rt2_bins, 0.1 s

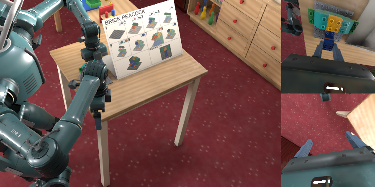R 381 -168 213, 0 0 -100, 0 100 0, 110. L 357 196 91, 10 -15 -98, 88 48 1, 31. Base. Camera 437 -862 1077, 9 67 -74, 100 -7 6

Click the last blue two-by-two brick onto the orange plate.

0 128 128 128 128 128 128 0 129 127 133 128 128 128 255 128 128 128
